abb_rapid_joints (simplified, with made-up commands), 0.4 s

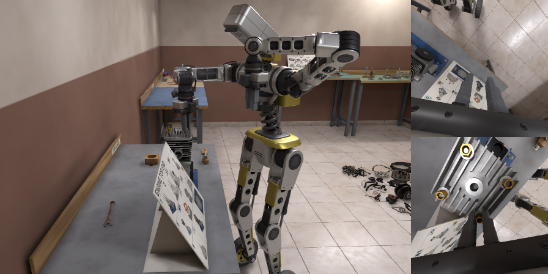R joints 90 12 -85 82 -91 95 140, 460 0 1049, -1 0 -100, -94 -35 1, 12. L joints -18 122 39 121 -55 88 -134, 330 270 1181, 0 0 -100, 0 100 0, 24. Torso joints 479. Base. Camera 1028 1145 1431, -48 -82 -32, -87 50 0
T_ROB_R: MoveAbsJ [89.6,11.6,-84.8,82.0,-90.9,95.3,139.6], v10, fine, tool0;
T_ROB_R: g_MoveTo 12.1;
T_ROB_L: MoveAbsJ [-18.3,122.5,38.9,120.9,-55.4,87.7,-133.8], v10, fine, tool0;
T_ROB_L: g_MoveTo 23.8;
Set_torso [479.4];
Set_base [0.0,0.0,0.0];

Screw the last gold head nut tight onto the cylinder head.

T_ROB_R: MoveAbsJ [89.5,11.7,-84.7,82.2,-91.2,95.3,164.0], v10, fine, tool0;
T_ROB_R: g_MoveTo 0.1;
